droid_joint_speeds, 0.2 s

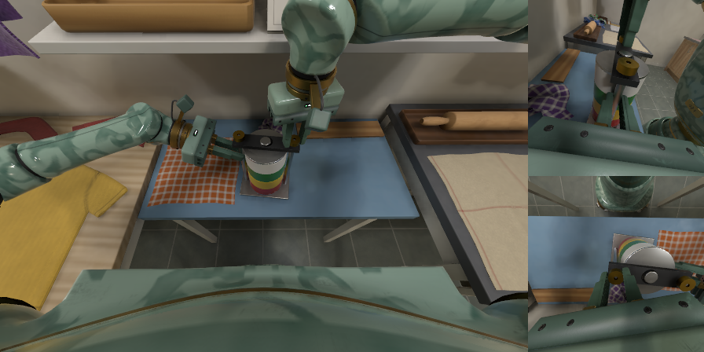R joints 117 26 -97 115 -108 101 -138, 410 -67 214, 0 0 -100, -24 97 0, 24. L joints 67 53 -76 110 148 -50 116, 423 59 148, -13 -93 -33, -99 14 0, 13. Torso joints 268. Base. Camera 161 0 504, 48 0 -88, -1 -100 0

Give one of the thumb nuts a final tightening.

[-0.10, 0.01, 0.08, 0.00, -0.11, 0.10, 0.86, 1.00, -0.01, -0.01, 0.00, -0.01, 0.00, 0.00, -0.01, 1.00, 0.005, 0.000, 0.000, 0.00]
